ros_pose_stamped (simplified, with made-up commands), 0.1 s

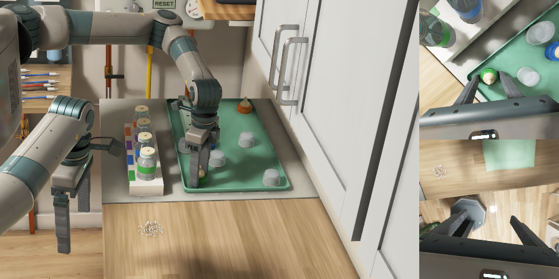R 375 -282 183, 0 0 -100, 0 -100 0, 128. L 580 207 23, 0 0 -100, 25 97 0, 62. Base. Camera 716 -1343 1052, -6 86 -51, 99 12 8
right_pose: {position: {x: 0.3752, y: -0.2815, z: 0.1831}, orientation: {x: -1.000, y: 0.000, z: 0.001, w: 0.001}}
right_gripper: {position: 0.1280}
left_pose: {position: {x: 0.5804, y: 0.2067, z: 0.0230}, orientation: {x: -0.124, y: -0.992, z: -0.002, w: 0.001}}
left_gripper: {position: 0.0618}
base: {forward: 0.0000, left: 0.0000, turn_left: 0.000}

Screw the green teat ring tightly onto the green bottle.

right_pose: {position: {x: 0.3750, y: -0.2815, z: 0.1832}, orientation: {x: -1.000, y: 0.000, z: 0.001, w: 0.000}}
left_pose: {position: {x: 0.5805, y: 0.2067, z: 0.0191}, orientation: {x: -0.125, y: -0.992, z: -0.002, w: 0.000}}
base: {forward: -0.0001, left: -0.0002, turn_left: 0.000}
